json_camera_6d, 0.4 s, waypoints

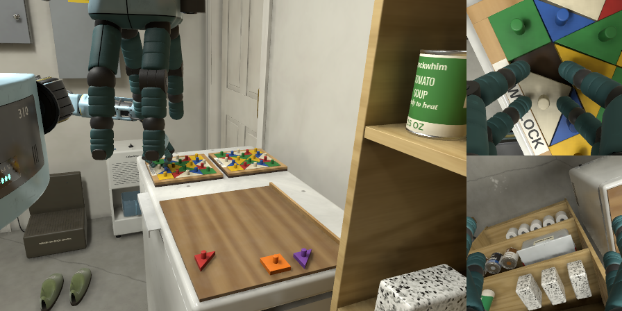R -78 -31 314, -3 95 32, -3 -32 95, 112, tips 19 -66 131, 19 66 131, -19 66 131, -19 -66 131. L -262 20 1247, 0 72 69, 100 4 -5, 23, tips 19 20 131, 19 -20 131, -19 -20 131, -19 20 131. Base. Camera 473, 2 -95 -32
{"right": {"position": [-0.078, -0.031, 0.314], "rotation": [-0.999, -0.016, -0.035, -0.028, -0.325, 0.945], "gripper": 0.112, "thumb": [0.019, -0.066, 0.131], "index": [0.019, 0.066, 0.131], "middle": [-0.019, 0.066, 0.131], "ring": [-0.019, -0.066, 0.131]}, "left": {"position": [-0.262, 0.020, 1.247], "rotation": [0.066, -0.689, 0.721, 0.998, 0.043, -0.050], "gripper": 0.023, "thumb": [0.019, 0.020, 0.131], "index": [0.019, -0.020, 0.131], "middle": [-0.019, -0.020, 0.131], "ring": [-0.019, 0.020, 0.131]}, "base": [0.000, 0.000, 0.000]}

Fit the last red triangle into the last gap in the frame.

{"right": {"position": [-0.078, -0.031, 0.314], "rotation": [-0.999, -0.015, -0.034, -0.028, -0.326, 0.945], "gripper": 0.112, "thumb": [0.019, -0.066, 0.131], "index": [0.019, 0.066, 0.131], "middle": [-0.019, 0.066, 0.131], "ring": [-0.019, -0.066, 0.131]}, "left": {"position": [-0.262, 0.007, 1.242], "rotation": [0.066, -0.689, 0.721, 0.998, 0.043, -0.050], "gripper": 0.024, "thumb": [0.019, 0.020, 0.131], "index": [0.019, -0.020, 0.131], "middle": [-0.019, -0.020, 0.131], "ring": [-0.019, 0.019, 0.132]}, "base": [0.000, 0.000, 0.000]}
